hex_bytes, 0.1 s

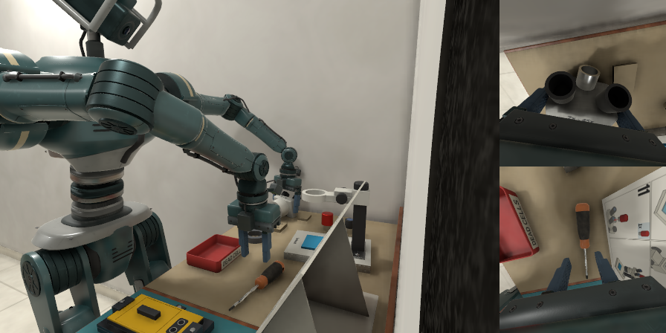R 8 324 645, 3 100 7, 88 1 -48, 45. L 136 380 1152, -8 99 -6, 64 0 -77, 100. Base. Camera 418, 0 18 98, 100 2 0

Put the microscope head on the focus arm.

8008008008008008009728037FF80580080080037F800800800
